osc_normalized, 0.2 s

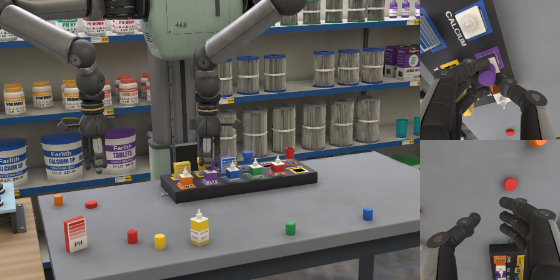R 285 -362 137, 1 0 -100, -100 0 -1, 28, tips 0 -24 145, 23 22 147, 0 22 146, -23 22 146. L 265 -33 99, 0 -1 -100, 91 -41 1, 16, tips 0 13 143, 23 -10 144, 0 -21 148, -23 -6 143. Base. Camera 1869 -568 608, -92 31 -25, 33 94 -3

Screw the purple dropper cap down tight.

[0.000, 0.000, 0.000, 0.000, 0.000, 0.000, 0.56, 0.000, 0.000, 0.000, 0.000, 0.000, 0.000, 0.000, 0.000, 0.000, 0.000, 0.000, 0.000, 0.003, -0.001, 0.001, 0.010, -0.010, -0.711, 0.98, 0.000, 0.015, 0.008, 0.000, -0.006, 0.007, 0.000, -0.007, 0.007, 0.000, -0.009, 0.003, 0.000, 0.000, 0.000]
